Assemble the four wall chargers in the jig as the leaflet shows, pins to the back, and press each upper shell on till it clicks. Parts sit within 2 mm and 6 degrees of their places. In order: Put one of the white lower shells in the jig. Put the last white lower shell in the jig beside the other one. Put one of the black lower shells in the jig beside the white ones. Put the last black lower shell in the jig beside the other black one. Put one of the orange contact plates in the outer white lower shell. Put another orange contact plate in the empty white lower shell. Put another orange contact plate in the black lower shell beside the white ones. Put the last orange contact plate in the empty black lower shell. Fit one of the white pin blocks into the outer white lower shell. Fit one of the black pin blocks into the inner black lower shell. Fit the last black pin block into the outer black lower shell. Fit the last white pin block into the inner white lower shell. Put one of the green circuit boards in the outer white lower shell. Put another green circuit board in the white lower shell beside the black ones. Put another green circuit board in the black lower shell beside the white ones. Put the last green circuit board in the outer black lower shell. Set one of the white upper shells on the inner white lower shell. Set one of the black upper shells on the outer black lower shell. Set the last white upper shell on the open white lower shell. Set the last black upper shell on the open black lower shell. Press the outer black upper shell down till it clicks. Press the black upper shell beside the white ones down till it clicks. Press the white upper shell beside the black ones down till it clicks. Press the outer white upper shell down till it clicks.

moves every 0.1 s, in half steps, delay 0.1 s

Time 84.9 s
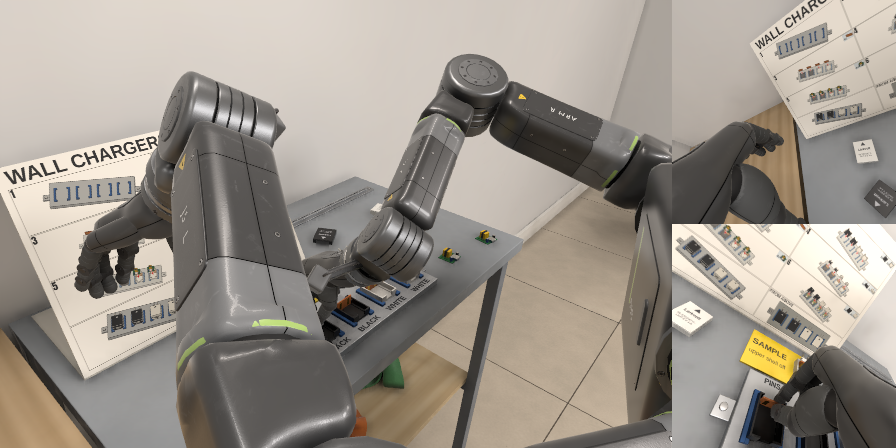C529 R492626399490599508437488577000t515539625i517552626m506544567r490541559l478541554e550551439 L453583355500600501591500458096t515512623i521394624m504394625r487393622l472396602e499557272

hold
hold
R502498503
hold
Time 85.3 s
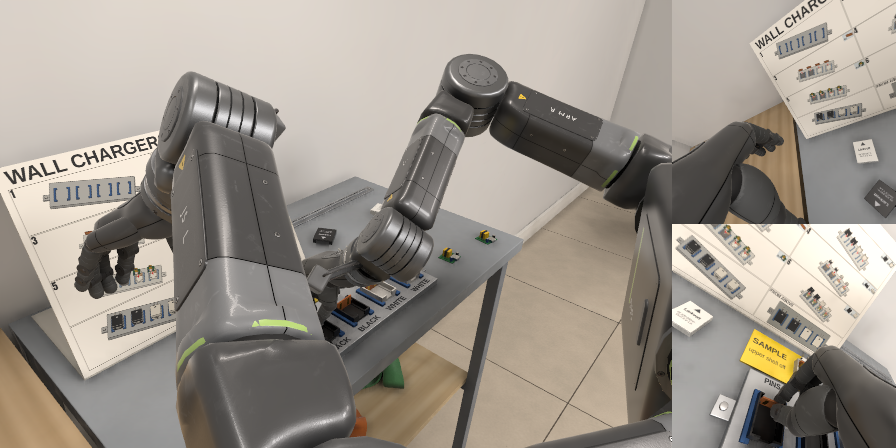C529 R492626399490599508437488577000t515539625i517552626m506544567r490541559l478541554e550551439 L453583355500600500591500458096t515512623i521394624m504394625r487393622l472396602e499557272

hold
R504500502
hold
hold
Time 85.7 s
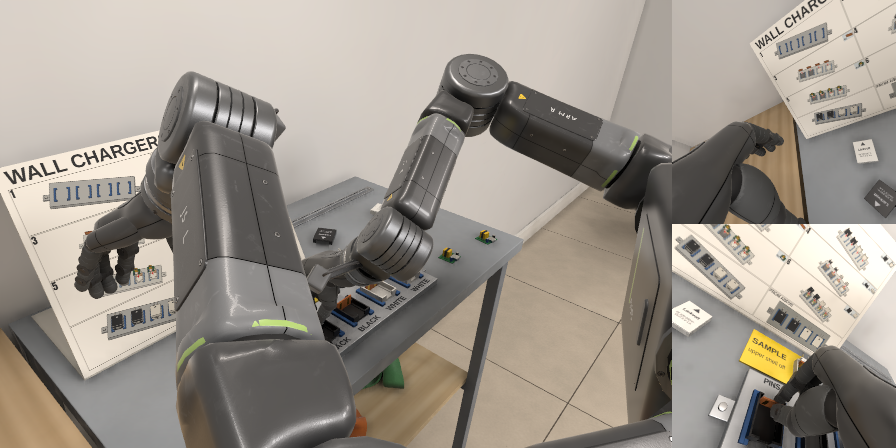C529 R492626399490599508437488577000t515539625i517552626m506544567r490541559l478541554e550551440 L453583355500600501591500458096t515512623i521394624m504394625r487393622l472396602e499557272

Rt501504499i501497499
Rt499500500i500501500
R503500500t500499500
Rt500499500i499502501
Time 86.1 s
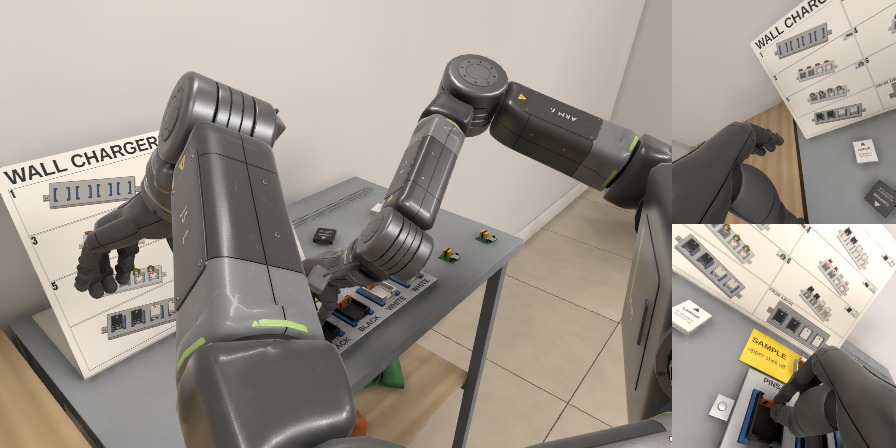C529 R492626400490599508437488577000t515538625i517551626m506544567r490541559l478541554e550551440 L453583355500600500591500458096t515512623i521394624m504394625r487393622l472396602e499557272

Rt500499499i499504500
R501496502t500498499i499505500
R503480500t501492500i499510500m500500503r500500502l500500502e502488496
R505464507500498500500t501488500i499514500m500500505e510476507
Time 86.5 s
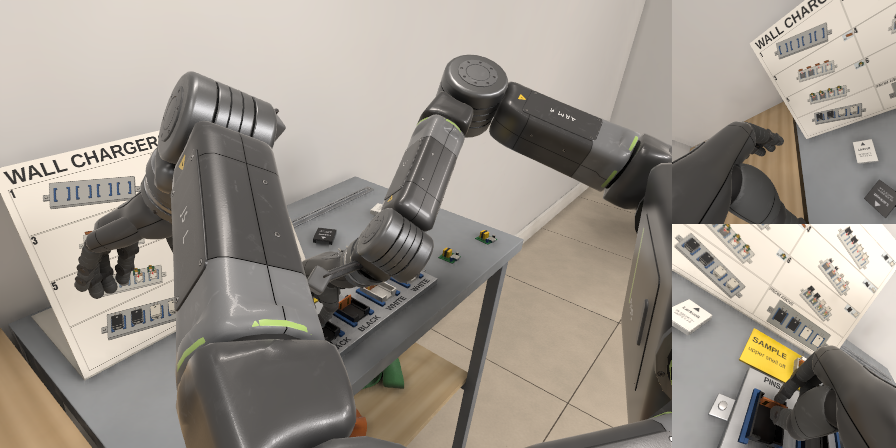C529 R492626400490599508437488577000t515536624i516555625m506544567r490541559l478541554e550551440 L453583355500600500591500458096t515512623i521394624m504394625r487393622l472396602e499557272

R520452535500488500500t500484500i499517500m500500505e537466542
R537454569499476498500t500483500i500518500m500499503r500500502l500500502e568464582
R555468601498466497500t500484500i500516500m500500502e598472614
R559484615498458497500t500491500m500500502r500500502e620494628
